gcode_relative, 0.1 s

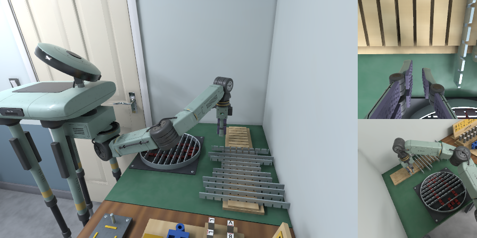R 752 189 949, -1 -1 -100, 1 -100 1, 15. Base. Camera 796 -729 1444, -25 88 -41, 97 25 -7

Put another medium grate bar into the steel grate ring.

M100 (base) 0.2 -17.4 0.1
